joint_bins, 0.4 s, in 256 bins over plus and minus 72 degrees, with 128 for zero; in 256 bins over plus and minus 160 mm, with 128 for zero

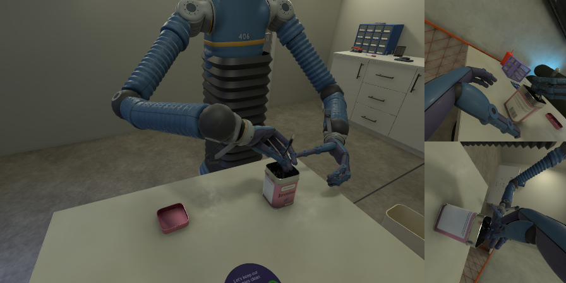R joints 42 44 -38 91 108 -69 -127, 781 -219 134, 58 53 -62, -67 74 0, 0, tips 17 55 142, 26 46 143, 6 35 138, -10 41 136. L joints 34 27 -52 95 43 -15 81, 748 -84 77, 7 -98 -21, -100 -7 0, 116, tips 15 24 140, 23 -107 143, 6 -107 142, -10 -108 138. Torso joints 393. Camera 1143 -561 490, -81 29 -51, 36 93 -3

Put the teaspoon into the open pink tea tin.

127 128 128 128 128 128 127 0 126 111 135 133 142 134 128 132 130 128 132 129 128 128 128 128 128 128 128 254 128 128 128 128 128 128 128 128 128 128 128 128 128
